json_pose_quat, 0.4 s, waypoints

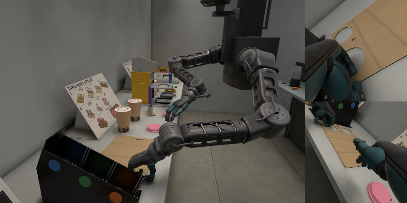R 382 200 838, 18 21 -96, 84 48 26, 0, tips 55 102 78, 21 102 125, 4 102 125, -13 103 122. L 556 552 755, 1 -1 -100, -97 23 -1, 9, tips 17 -27 106, 19 -58 107, 6 -44 73, -10 -40 65. Camera 515 1173 1246, 0 -96 -30, -100 0 0
{"right": {"position": [0.382, 0.200, 0.838], "rotation": [0.024, 0.492, 0.859, 0.138], "gripper": 0.000, "thumb": [0.055, 0.102, 0.078], "index": [0.021, 0.102, 0.125], "middle": [0.004, 0.102, 0.125], "ring": [-0.013, 0.103, 0.122]}, "left": {"position": [0.556, 0.552, 0.755], "rotation": [0.001, -0.619, 0.785, -0.007], "gripper": 0.009, "thumb": [0.017, -0.027, 0.106], "index": [0.019, -0.058, 0.107], "middle": [0.006, -0.044, 0.073], "ring": [-0.010, -0.040, 0.065]}}

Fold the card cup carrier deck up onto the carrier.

{"right": {"position": [0.381, 0.198, 0.838], "rotation": [0.024, 0.492, 0.859, 0.137], "middle": [0.004, 0.103, 0.125], "ring": [-0.013, 0.104, 0.122]}, "left": {"position": [0.552, 0.550, 0.747], "rotation": [0.000, -0.623, 0.782, -0.002], "gripper": 0.000, "thumb": [0.018, -0.035, 0.104], "index": [0.020, -0.050, 0.104], "middle": [0.006, -0.044, 0.069], "ring": [-0.010, -0.040, 0.061]}}
